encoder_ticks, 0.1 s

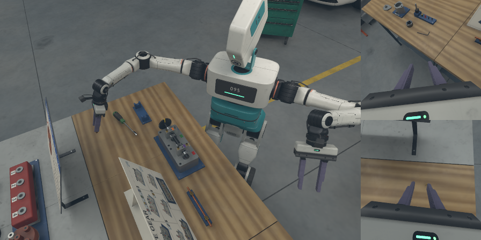R joints 122 76 -122 71 -94 72 35, 511 -651 73, 32 -22 -92, -64 -77 -3, 42. L joints 123 76 -98 118 -102 91 50, 485 399 192, 54 19 -82, 20 -97 -9, 50. Torso joints 312. Base. Camera 1046 186 1025, -59 -33 -73, -44 90 -5
3439,2908,662,2851,983,2870,2441,42,3451,2908,938,3391,891,3083,2616,50,312,0,0,2048

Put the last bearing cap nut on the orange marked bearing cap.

3400,2916,662,2811,990,2806,2354,41,3451,2908,938,3391,891,3084,2616,50,312,0,0,2048
